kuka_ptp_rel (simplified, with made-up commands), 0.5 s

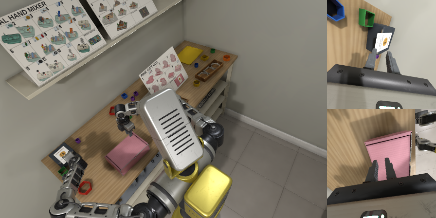R joints 84 17 -82 72 83 -94 -35, 520 -65 145, 0 0 -100, -100 0 0, 20. L joints 93 39 -119 80 30 -38 0, 680 270 130, 83 8 -56, 55 5 83, 26. Torso joints 462. Base. Camera -178 262 1133, 50 -45 -74, -75 -66 -10

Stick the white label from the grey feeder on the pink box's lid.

R: PTP_REL {A1 -0.02, A2 0.12, A3 0.02, A4 0.15, A5 0.00, A6 0.02, A7 0.04}
L: PTP_REL {A1 -17.29, A2 -4.85, A3 10.20, A4 -14.13, A5 -38.41, A6 1.62, A7 24.36}
